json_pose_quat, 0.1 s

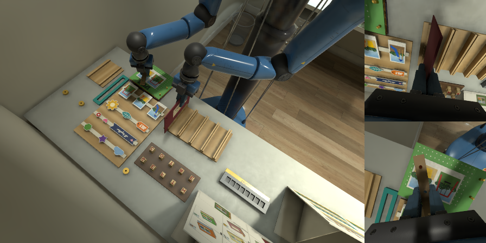R 389 -325 75, -19 -16 -97, -62 78 -1, 21. L 418 -63 126, 27 5 -96, -18 98 0, 7. Base. Camera 759 201 788, -38 -26 -89, -69 72 8
{"right": {"position": [0.389, -0.325, 0.075], "rotation": [0.116, 0.326, -0.937, 0.044], "gripper": 0.021}, "left": {"position": [0.418, -0.063, 0.126], "rotation": [0.138, -0.089, 0.986, 0.011], "gripper": 0.007}, "base": [0.000, 0.000, 0.000]}

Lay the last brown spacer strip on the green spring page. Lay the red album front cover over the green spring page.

{"right": {"position": [0.374, -0.274, 0.072], "rotation": [0.118, 0.192, -0.974, 0.024], "gripper": 0.000}, "left": {"position": [0.417, -0.063, 0.126], "rotation": [0.136, -0.089, 0.987, 0.013], "gripper": 0.000}}
